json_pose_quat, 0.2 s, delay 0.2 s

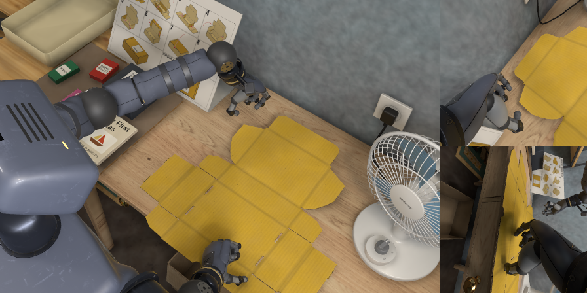R 367 -117 13, 58 -36 -73, 56 83 3, 46, tips 9 6 124, 15 89 124, 6 44 75, -10 40 66, -21 39 60. L 690 111 97, -20 1 -98, -93 32 20, 34, tips 16 -13 110, 16 -80 111, 6 -44 74, -10 -40 66, -21 -39 60. Base. Camera -30 -393 1116, 46 38 -80, 64 -77 1
{"right": {"position": [0.367, -0.117, 0.013], "rotation": [0.353, 0.279, 0.888, -0.092], "gripper": 0.046, "thumb": [0.009, 0.006, 0.124], "index": [0.015, 0.089, 0.124], "middle": [0.006, 0.044, 0.075], "ring": [-0.010, 0.040, 0.066], "little": [-0.021, 0.039, 0.060]}, "left": {"position": [0.690, 0.111, 0.097], "rotation": [0.079, 0.581, -0.808, -0.065], "gripper": 0.034, "thumb": [0.016, -0.013, 0.110], "index": [0.016, -0.080, 0.111], "middle": [0.006, -0.044, 0.074], "ring": [-0.010, -0.040, 0.066], "little": [-0.021, -0.039, 0.060]}, "base": [0.000, 0.000, 0.000]}

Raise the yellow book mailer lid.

{"right": {"position": [0.367, -0.118, 0.002], "rotation": [0.343, 0.272, 0.893, -0.105], "gripper": 0.051, "thumb": [0.011, 0.005, 0.123], "index": [0.023, 0.098, 0.124], "middle": [0.006, 0.043, 0.075]}, "left": {"position": [0.703, 0.112, 0.041], "rotation": [0.077, 0.582, -0.807, -0.064], "gripper": 0.033, "index": [0.016, -0.080, 0.110]}}
